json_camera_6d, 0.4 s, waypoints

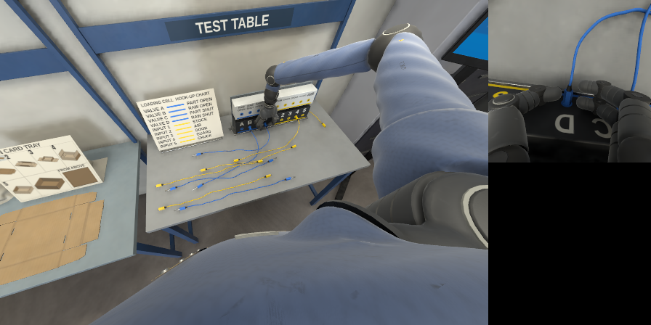R 146 -243 1090, 1 47 88, -93 32 -16, 25, tips 0 -24 158, 15 23 160, -15 23 159. Base. Head -17 57. Camera 841, 0 -53 -85
{"arm": {"position": [0.146, -0.243, 1.090], "rotation": [0.359, 0.823, -0.440, -0.933, 0.321, -0.161], "gripper": 0.025, "thumb": [0.000, -0.024, 0.158], "index": [0.015, 0.023, 0.160], "middle": [-0.015, 0.023, 0.159]}, "base": [0.000, 0.000, 0.000], "head": [-0.299, 1.001]}

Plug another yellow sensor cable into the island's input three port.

{"arm": {"position": [0.150, -0.248, 1.071], "rotation": [0.360, 0.821, -0.443, -0.933, 0.325, -0.155], "gripper": 0.027, "thumb": [0.000, -0.025, 0.159], "index": [0.015, 0.024, 0.160], "middle": [-0.015, 0.024, 0.160]}, "base": [0.000, 0.000, 0.000], "head": [-0.297, 1.000]}
